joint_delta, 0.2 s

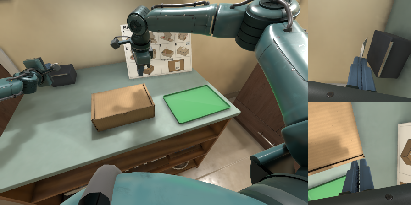R joints 107 25 -106 78 96 -75 -38, 585 -119 164, 25 1 -97, 97 0 25, 4. L joints 92 31 -120 56 -8 -22 33, 795 282 152, 98 -2 -21, -21 -1 -98, 0. Torso joints 353. Base. Head -18 45. Camera 106 -25 464, 67 -22 -71, -31 -95 0

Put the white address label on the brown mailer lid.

R500500500500500500500503 L502504503507497497500499 B500500500 E501500
